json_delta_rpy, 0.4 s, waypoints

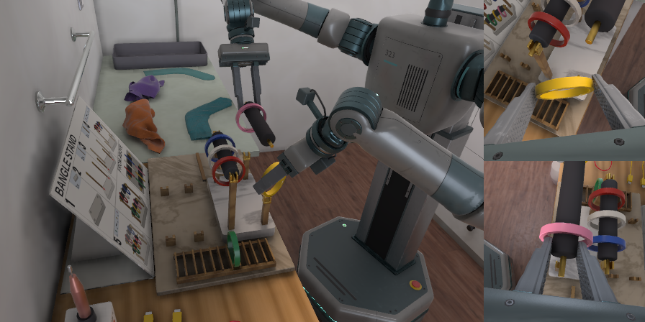R 579 -122 274, 19 57 -80, 95 -32 0, 35. L 663 107 220, 12 -57 -81, -97 -25 3, 79. Base. Camera 1072 590 682, -46 -69 -56, -85 53 4

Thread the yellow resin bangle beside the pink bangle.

{"right": {"position": {"x": -0.2, "y": 0.1, "z": 0.6}, "rotation": {"roll": 0.3, "pitch": -0.1, "yaw": 0.0}, "grip": 0.00}, "left": {"position": {"x": -10.0, "y": -11.9, "z": 35.0}, "rotation": {"roll": 0.7, "pitch": -0.7, "yaw": -19.8}, "grip": 0.54}}
